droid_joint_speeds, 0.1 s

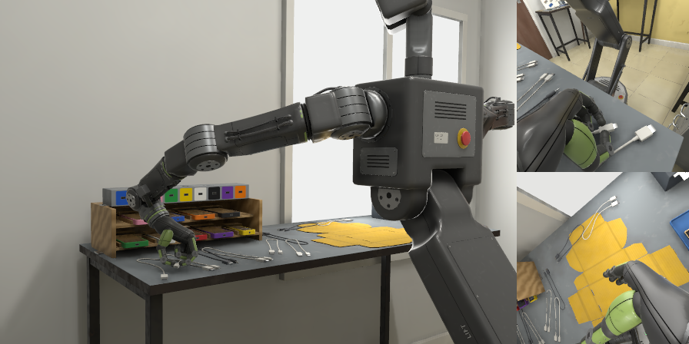R joints 122 78 -121 77 -50 75 -121, 470 -418 271, -4 91 -42, 55 -33 -77, 96, tips 15 -12 123, 21 106 124, 4 106 125, -13 107 122, -28 104 102. L joints 70 50 -99 46 -66 106 61, 363 460 11, -39 24 -89, 52 85 0, 1, tips 18 -33 107, 19 -55 109, 6 -43 67, -9 -40 60, -21 -40 54. Torso joints 424. Base. Camera -733 999 303, 81 -58 -5, -58 -82 1

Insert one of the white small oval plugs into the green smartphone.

[0.00, 0.00, 0.00, 0.00, 0.00, 0.00, 0.00, 0.00, 0.000, 0.000, 0.000, 0.000, 0.000, 0.000, 0.000, 0.000, 0.000, 0.000, 0.000, 0.000, 0.000, 0.000, 0.000, 0.11, 0.13, 0.02, 0.22, 0.00, 0.08, 0.13, 1.00, 0.000, 0.000, 0.000, 0.000, 0.000, 0.000, 0.000, 0.000, -0.009, 0.000, 0.000, 0.000, 0.000, 0.000, 0.000, 0.000, 0.000, 0.000, 0.00]
